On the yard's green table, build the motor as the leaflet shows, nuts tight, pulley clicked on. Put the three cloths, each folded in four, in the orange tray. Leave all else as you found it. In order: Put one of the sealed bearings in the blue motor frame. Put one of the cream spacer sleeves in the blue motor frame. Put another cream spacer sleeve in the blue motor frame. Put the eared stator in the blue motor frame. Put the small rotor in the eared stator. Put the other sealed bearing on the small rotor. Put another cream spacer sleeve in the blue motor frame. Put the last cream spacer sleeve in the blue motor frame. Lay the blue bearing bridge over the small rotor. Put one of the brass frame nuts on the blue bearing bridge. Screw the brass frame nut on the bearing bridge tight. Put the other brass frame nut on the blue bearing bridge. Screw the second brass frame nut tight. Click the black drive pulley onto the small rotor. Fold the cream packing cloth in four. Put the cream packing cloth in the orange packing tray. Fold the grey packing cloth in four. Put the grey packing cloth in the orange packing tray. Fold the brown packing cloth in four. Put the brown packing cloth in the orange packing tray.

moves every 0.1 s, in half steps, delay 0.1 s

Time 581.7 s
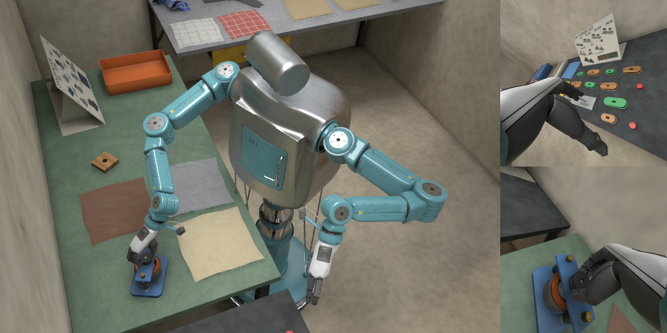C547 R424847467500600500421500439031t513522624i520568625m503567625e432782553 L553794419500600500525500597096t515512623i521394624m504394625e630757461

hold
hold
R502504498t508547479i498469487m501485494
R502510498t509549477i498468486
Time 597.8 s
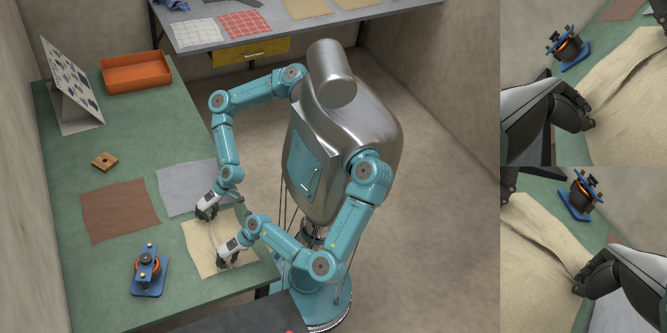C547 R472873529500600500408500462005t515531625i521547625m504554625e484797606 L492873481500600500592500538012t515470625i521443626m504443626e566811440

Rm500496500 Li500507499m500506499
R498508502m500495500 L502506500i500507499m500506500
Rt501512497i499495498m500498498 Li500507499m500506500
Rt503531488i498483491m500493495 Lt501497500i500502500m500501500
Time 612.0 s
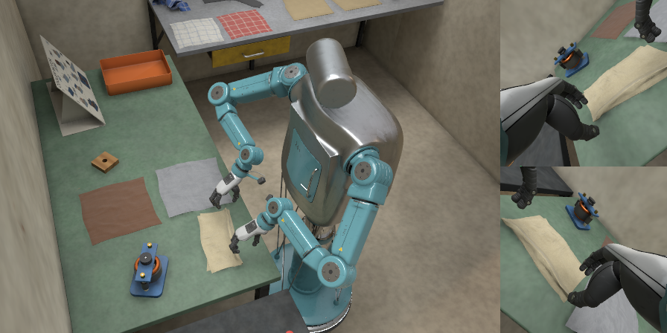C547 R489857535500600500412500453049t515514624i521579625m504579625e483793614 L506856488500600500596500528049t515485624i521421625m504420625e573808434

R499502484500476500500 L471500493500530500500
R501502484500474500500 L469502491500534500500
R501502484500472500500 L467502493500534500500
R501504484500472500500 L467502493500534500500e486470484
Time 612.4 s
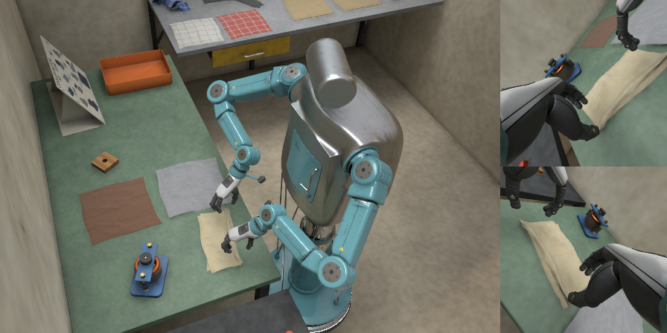C547 R489857532500600500421500439049t515514624i521579625m504579625e483792614 L501857486500600500600500507050t515485624i521421625m504420625e572804431

R501504482498472500500 L467500491500534500500
R501502482498472500500e490482496 L467500491500534500500
R503504482500472500500 L467500493502534500500
R503504482500472500500 L467500493502534500500
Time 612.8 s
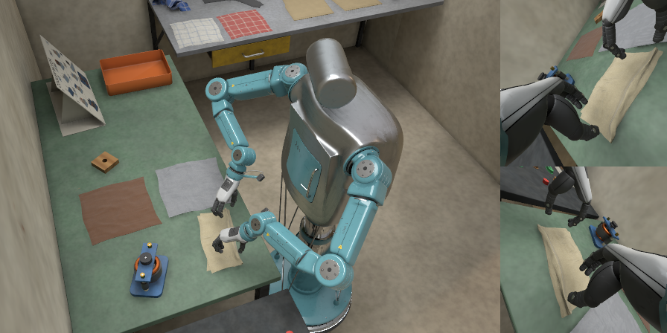C547 R489858528499600500437500422050t515514624i521579625m504579625e481788613 L493857484501600500598499479050t515485624i521421625m504420625e567797428

R504504485500472498500 L467500491500534500500
R503502484500472500500 L467500493500534500500
R505504483500472500500 L466502495500534500500
R503504482500474500500 L466502497500534500500
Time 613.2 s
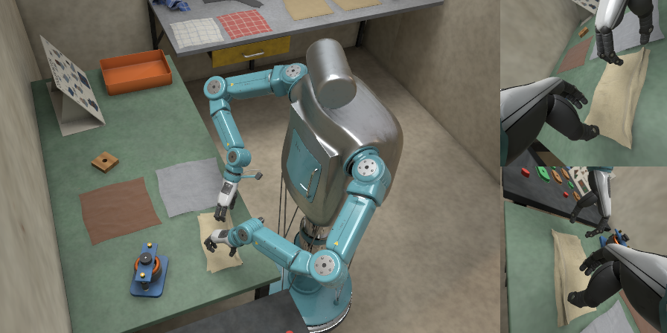C547 R490858525500600500453500412050t515514624i521579625m504579625e480786612 L486857483501600500591499458050t515485624i521421625m504420625e563793427

R505504483500472500500 L467502503500534500500e462474512
R503504484500472500500 L468502507500534502500e461478516
R504504485500472498500 L470504513500534502500
R505504483500472500500 L473506518500534500500
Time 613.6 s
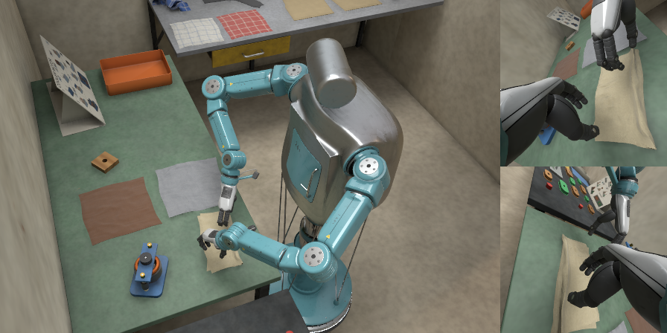C547 R491860521500600500472500404050t515514624i521579625m504579625e478782609 L479858484500600500577500437050t515485624i521421625m504420625e556788430

R505504483500472500500e488474472 L478506525500534500500
R505506483500472500500e489470468 L483504530500536500500
R503506484500472500500 L487506530500536500500
R504506485500474500500 L491506533500534500500
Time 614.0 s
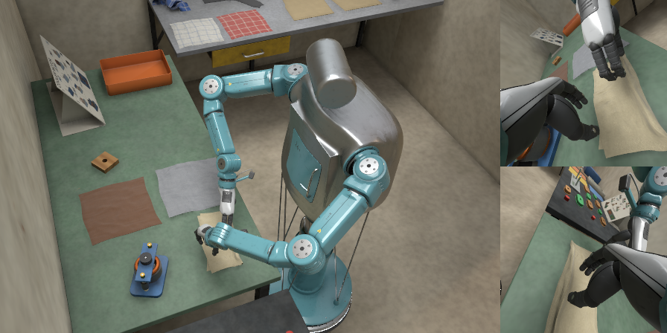C547 R492861517500600500495500400050t515514624i521579625m504579625e475776601 L474859490500600500556500417050t515485624i521421625m504420625e547789439

R504508485500474498500 L495508534500534500500
R503508484500472498500 L493508531500534500500
R503510484500472500500 L493510531500534500500
R502510486500474500500 L495510532500532502500
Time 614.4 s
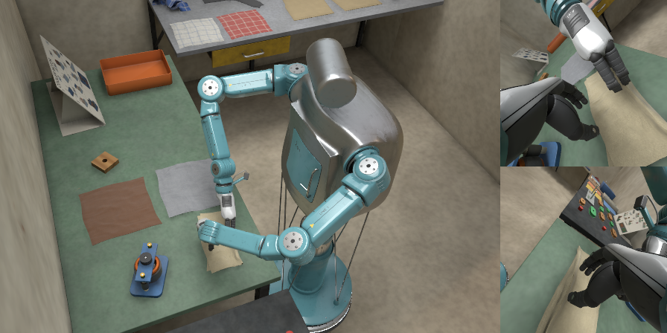C547 R493862514500600500513500401050t515514624i521579625m504579625e474770594 L473860496500600500537500407050t515485624i521421625m504420625e542792445

R500512488500482500500 L499512532500522502500
R500512488 L499514530500510500500
R501512492 L500518524
R501512494500500500500 L501518520
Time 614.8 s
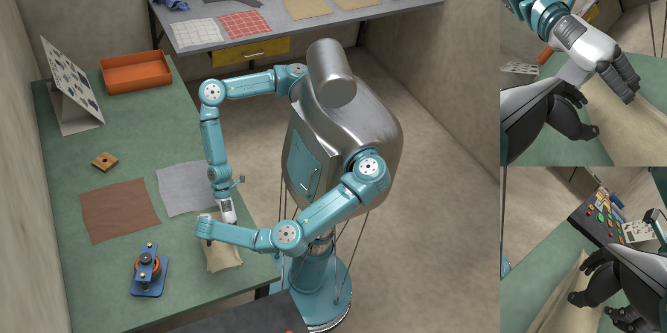C547 R493865511500600500523500403050t515514624i521579625m504579625e475765582 L473864503500600500524500403050t515485624i521421625m504420625e538794454

R499512496 L502516514
R499510496 L503514509
R500506498 L503512505
R500504498 L503508505
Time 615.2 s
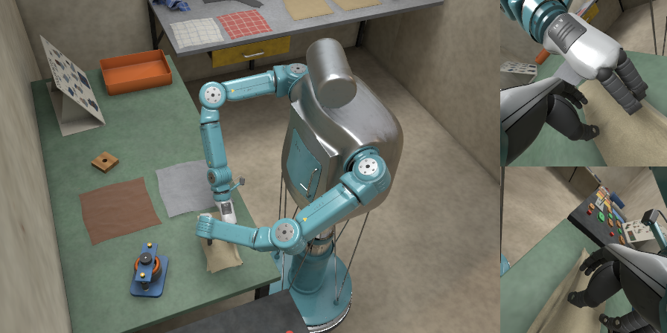C547 R493867510500600500523500403050t515514624i521579625m504579625e476766581 L473867505500600500524500403050t515485624i521421625m504420625e538796456

L502504502
hold
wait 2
R500506500 L500506500
R500512500 L500512500
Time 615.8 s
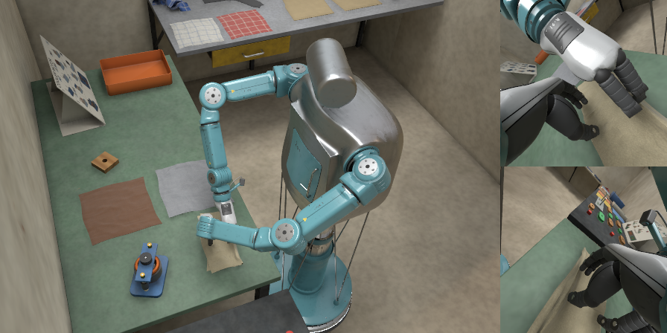C547 R493867510500600500523500403050t515514624i521579625m504579625e476767581 L473868506500600500524500403050t515485624i521421625m504420625e538796456

R500516500 L500516500
R500518500 L500518500
R500516500 L500516500
R500512500 L500512500
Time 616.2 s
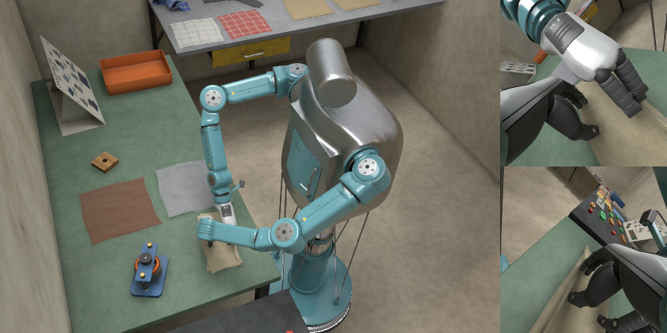C547 R493871510500600500523500403050t515514624i521579625m504579625e476770580 L473871506500600500524500403050t515485624i521421625m504420625e538798459

hold
L500502500
R500502500
Ri500501500
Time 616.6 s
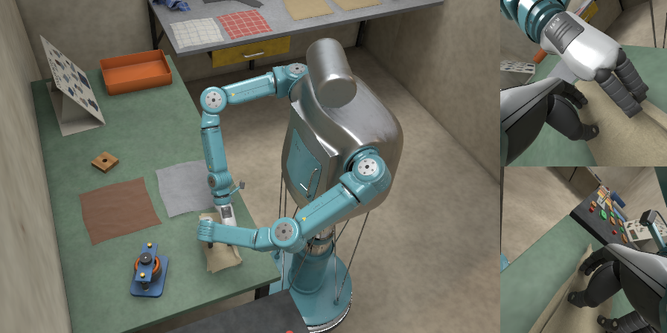C547 R493872510500600500523500403050t515514624i521579625m504579625e476771580 L473872506500600500524500403050t515485624i521421625m504420625e538798459

L500502500
R498502500 L500504500
R500504500 L500506500
R500506500 L500506500
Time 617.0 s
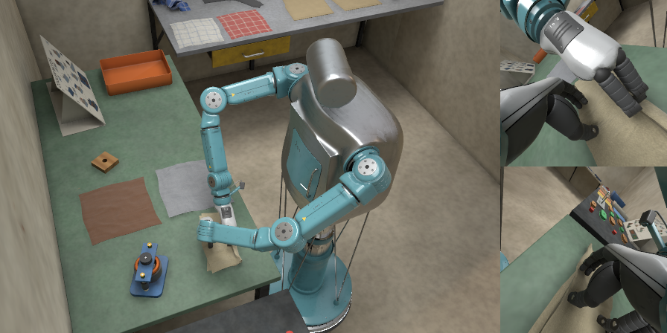C547 R493872510500600500523500403050t515514624i521579625m504579625e476771580 L473873505500600500524500403050t515485624i521421625m504420625e538799459

L500508500
R500504500 L500508500
R500506500 L500508500
hold
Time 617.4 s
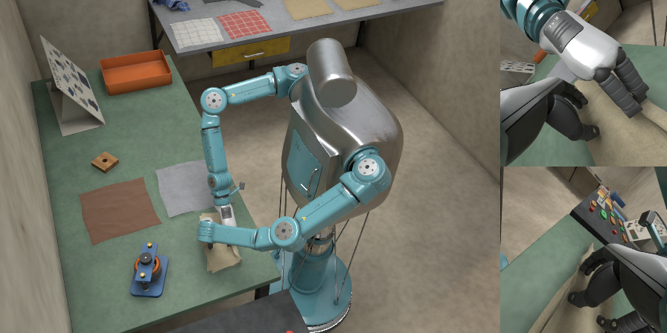C547 R493873510500600500523500403050t515514624i521579625m504579625e476771580 L473873506500600500524500403050t515486624i521421625m504421625e538799460

Li499499500
R500504500 Lm500499501
hold
Li500498500
Ri500502500
Rt500503500i500498500m500497500 Lt500496500i500502501m500502501
Rt500505500i500495500m500495500 Lt500494500i500504500m500504500
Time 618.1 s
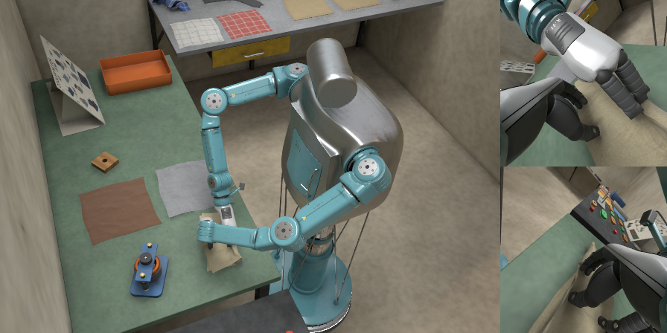C547 R493873510500600500523500403049t515514624i521579625m504579625e477772580 L473873506500600500524500403050t515486624i521421625m504422625e538799460

R500506500 Li500505500m500505500
Rt500504500i500495500m500495500 L503506496t500495500i500506500m500505500
R500506502t500504500i500496500m500495500 Lt500495500i500505500m500505500
Ri500496500m500495500 L500508498i500505500m500505500
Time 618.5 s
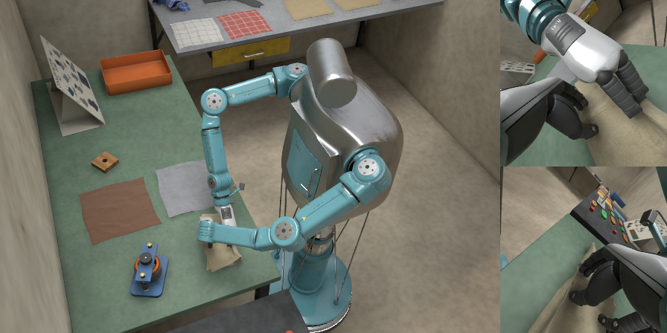C547 R493873510500600500523500403040t515519624i521573625m504573625e477772580 L473873506500600500524500403039t515481624i521427626m504427625e538799460

R500508502t501504500i500496500m500495500 Lt500496500i500505500m500505500
Rt501504500i500496500m500495500 Lt500495500i500505500m500504500
Rt501505500i500496500m500495500 Lt500495500i500505500m500504500
Ri500496500m500495500 Lt500495500i500506500m500504501
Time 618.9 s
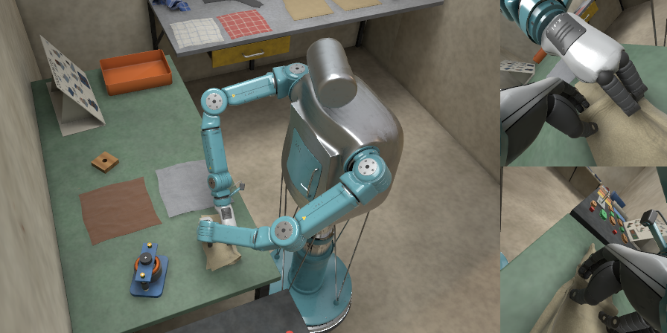C547 R493873510500600500523500403032t515521624i521569625m504568625e477772580 L473873506500600500524500403031t515478625i521432626m504433625e538799460

R499506504t500505500i500496500m500495500 Lt500494500i500506500m500504501
Rt500505500i500496500m500495500 Lt500494500i500506500m500505500
Rt500505500i500496500m500494500 Lt500494500i500506500m500505500
R500508500t500505500i500496500m500494500 L503506496t500494500i500506500m500505500
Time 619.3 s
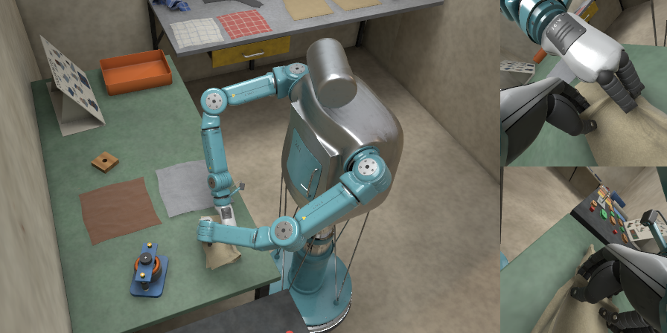C547 R493873510500600500523500403024t515525625i521565625m504563626e477772580 L473873506500600500524500403021t515474625i521438626m504438625e538799460

Rt501506500i500496501m500494500 Lt500494500i500506500m500505500
R500508502t501506500i501496501m500494500 L501508496t500493500i500507500m500505500
Rt501506500i501495500m500494500 Lt500493499i500507499m500505500
R499508504t500506499i500493499m500493499 Li500508499m500505500
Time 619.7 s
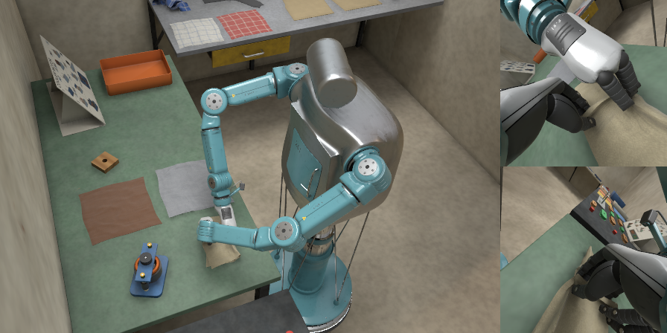C547 R493873510500600499523500403012t515530625i521558626m504556626e477772580 L473873506500600500524500403010t516469626i521444627m504443626e538799460

Rt500507499i500494499m500493499 Lt500497499i500504499m500506500
Ri500495500m500494499 Lm500507499
Rt501502499i500496500 L501510496t502476492i498516493m500507496
Rt501501500i500495500m500499499 Lt504457480i497526486m501512492
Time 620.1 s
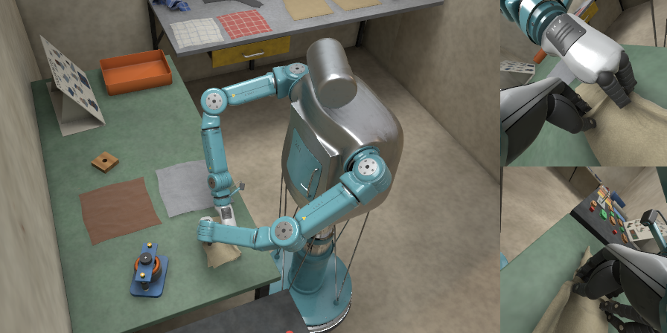C547 R493873510500600499523500403006t514532625i521553626m504552626e477772580 L473873506500600501524501403009t515472626i521448626m504447626e538799460

Ri500495499 Lt508445467i496534478m501517489
Rt501503499i500497499m500498499 L501508496
Rt503523492i498487494m501492496 Lt506451469i496532479m500513492
Rt505540482i497476487m501486493
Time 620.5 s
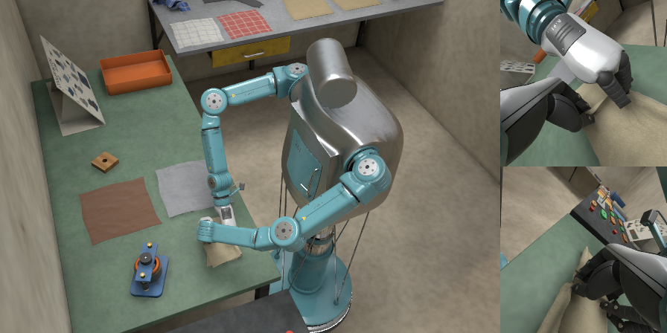C547 R493873510500600500523500403004t514532624i521550625m504551625e477772580 L473873506500600500524500403000t517465624i521450626m505451623e538799460

Rt508550470i497468479m501482489 Lm500513492
Rm501482489 Lt506452469i495534478
Rm500481489 Lm500514492
R502510502t509549470i496468480m501481489
Rt509549469 L501508496
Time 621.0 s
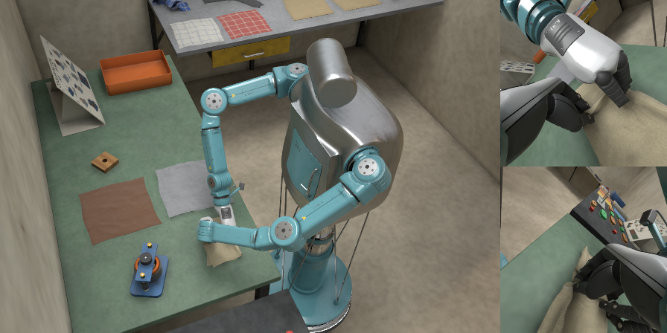C547 R492873510500600499523500403001t514534624i521549625m505550625e477772580 L473873506500600500524500403000t516464624i522449626m505451624e538799460

Ri496467479m501481489
Rt509550469m502480489 Li495535478
hold
hold
Rt509552468i495467478m502481488 Lt507452469
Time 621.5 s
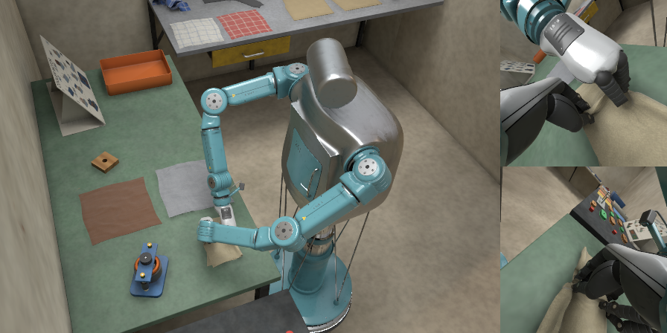C547 R493873510500600499524499403001t514533624i521548625m504549626e477772580 L473873506500600500524500403000t516464624i522449626m505451624e538799460

hold
R501508504 L501506496
R501504504 L501500496
R501498504 L501494496
R501490504 L498488498
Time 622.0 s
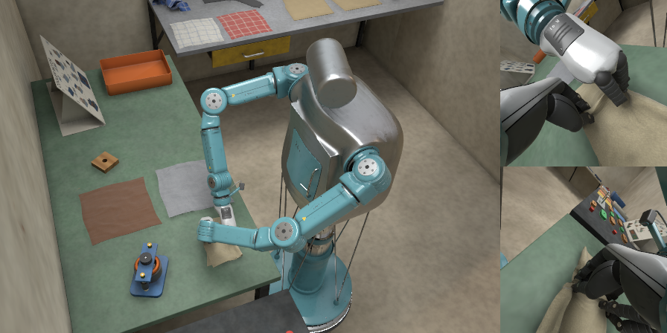C547 R492873510500600500524500403001t514533625i521548625m504549626e476771580 L473873506500600500524500403000t517464624i522449626m505451624e538799459

R502484502 L498482500t506452469
R502478500 L498476498
R502474500 L498470498
R502470500 L498468498
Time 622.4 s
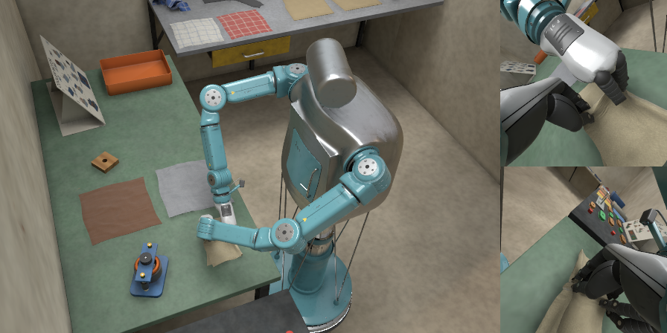C547 R492869510500600500523500403000t514533625i521548625m504549626e476769581 L474869506500600500524500403000t516463624i522449626m505451624e538798457

R502466500 L498466500
R500464500 L498464500
R500466500 L498462498
R502466500 L498464498
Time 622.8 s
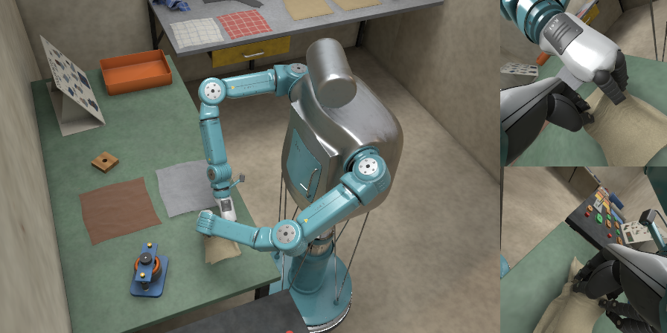C547 R493861510500600500523500403000t514533625i521548625m504549626e475761582 L474861506500600500524500403000t516463624i522449626m505451624e538794453

R500470500 L498466500
R500474500 L498470500
R502482500 L498480498
R502492500 L498490498
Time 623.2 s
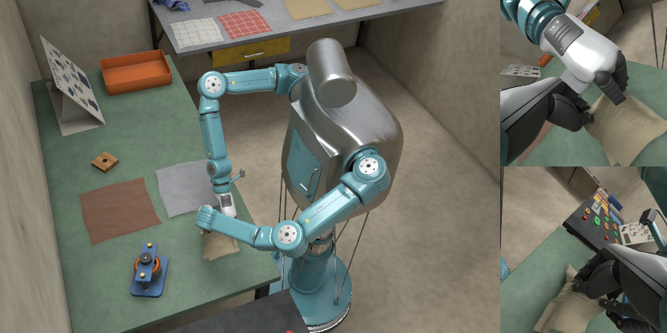C547 R492855510500600500523500403000t514533625i521548625m504549626e475756582 L474855506500600500524500403000t516463624i522449626m505451624e538792451

hold
hold
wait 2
Re496516514
Re494528525 Le496492499
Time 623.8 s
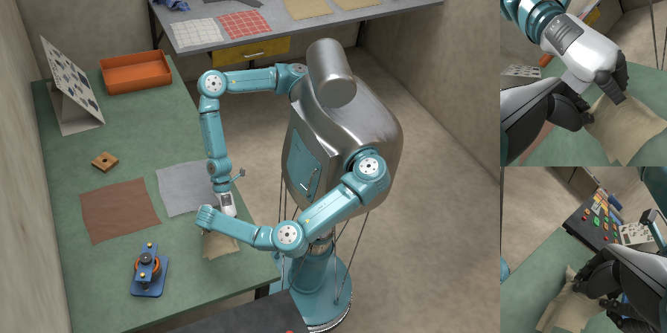C547 R493855510500600500523500403000t514533625i521548625m504549626e475756583 L474855506500600500524500403000t516463624i522449626m505451624e538791451

Re494540536
Re495550542
Re497560544
R500502500e503566547
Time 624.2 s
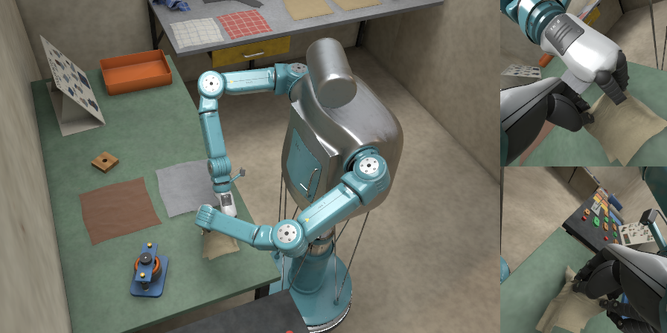C547 R493855510500600500523500403000t514533625i521548625m504549626e474765591 L474855506500600500524500403000t516463624i522449626m505451624e538791450

Re507568544
Re512568540
Re517570535
Re521570532
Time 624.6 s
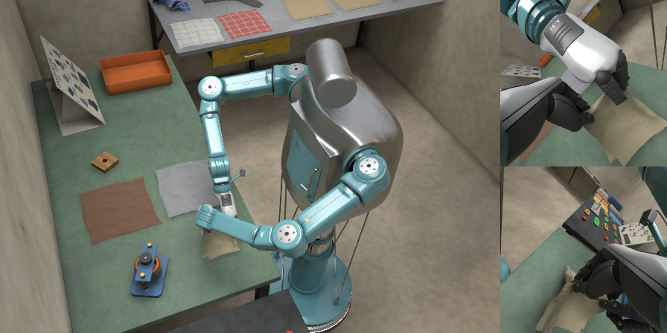C547 R493855510500600500524500403000t514533625i521548625m504549626e476779599 L474855506500600500524500403000t516463624i522449626m505451624e538790450

Re524570526
Re527568522
Re532566517
R500500502e530558513 L498498500
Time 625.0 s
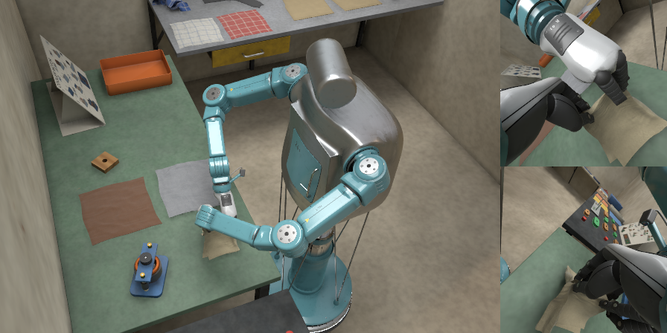C547 R493855510500600500524500403000t514533625i521548625m504549626e482793603 L474855506500600500524500403000t516463624i522449626m505451624e538790450

R500498502e519534507 L498496500
R500494502 L498492500
R498488500 L498484498
R500482500 L500480498
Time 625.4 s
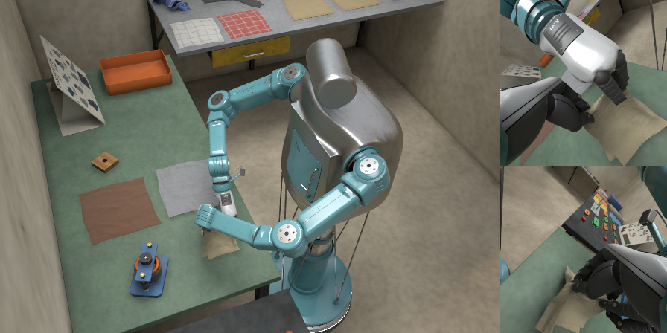C547 R493854510500600500524500403000t514533625i521548625m504549626e484797604 L473854506500600500524500403000t516463624i522449626m505451624e538790450

R500476500 L500476500
R500472500 L500472500
R498468500 L500466500
R498466502 L498464500
